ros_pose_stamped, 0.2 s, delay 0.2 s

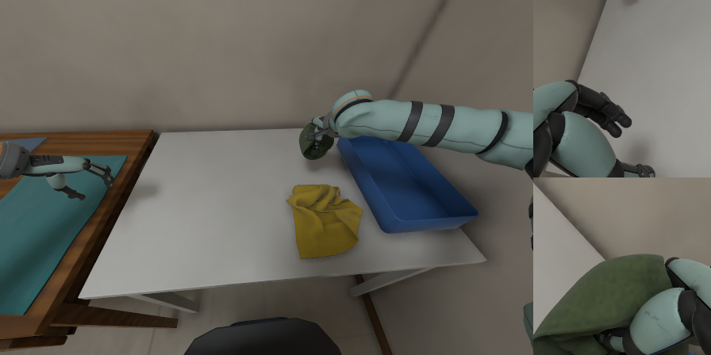R 611 -202 153, 15 0 -99, 99 1 15, 1, tips 12 27 104, 17 41 105, 5 40 105. L 474 362 154, 0 -1 -100, -64 77 0, 41, tips 13 -12 105, 18 -66 106, 3 -66 105. Base. Head -6 37. Camera 186 -8 494, 65 -8 -76, -10 -100 2
right_pose: {position: {x: 0.6114, y: -0.2018, z: 0.1532}, orientation: {x: 0.703, y: 0.707, z: 0.053, w: 0.053}}
right_gripper: {position: 0.0009}
right_thumb: {thumb_x: 0.0122, thumb_y: 0.0274, thumb_z: 0.1043}
right_index: {index_x: 0.0175, index_y: 0.0412, index_z: 0.1051}
right_middle: {middle_x: 0.0052, middle_y: 0.0405, middle_z: 0.1051}
left_pose: {position: {x: 0.4743, y: 0.3617, z: 0.1542}, orientation: {x: 0.339, y: -0.941, z: 0.003, w: 0.004}}
left_gripper: {position: 0.0409}
left_thumb: {thumb_x: 0.0128, thumb_y: -0.0124, thumb_z: 0.1045}
left_index: {index_x: 0.0180, index_y: -0.0659, index_z: 0.1057}
left_middle: {middle_x: 0.0032, middle_y: -0.0659, middle_z: 0.1055}
base: {forward: 0.0000, left: 0.0000, turn_left: 0.000}
head: {pan: -0.099, tilt: 0.650}

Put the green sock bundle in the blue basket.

right_pose: {position: {x: 0.6413, y: -0.3008, z: 0.1533}, orientation: {x: 0.706, y: 0.701, z: 0.067, w: 0.071}}
right_gripper: {position: 0.0000}
right_thumb: {thumb_x: 0.0143, thumb_y: 0.0472, thumb_z: 0.0970}
right_index: {index_x: 0.0158, index_y: 0.0273, index_z: 0.0985}
right_middle: {middle_x: 0.0044, middle_y: 0.0342, middle_z: 0.1017}
left_gripper: {position: 0.0412}
left_thumb: {thumb_x: 0.0129, thumb_y: -0.0118, thumb_z: 0.1043}
left_index: {index_x: 0.0181, index_y: -0.0659, index_z: 0.1057}
left_middle: {middle_x: 0.0035, middle_y: -0.0662, middle_z: 0.1052}
base: {forward: 0.0001, left: 0.0002, turn_left: 0.000}
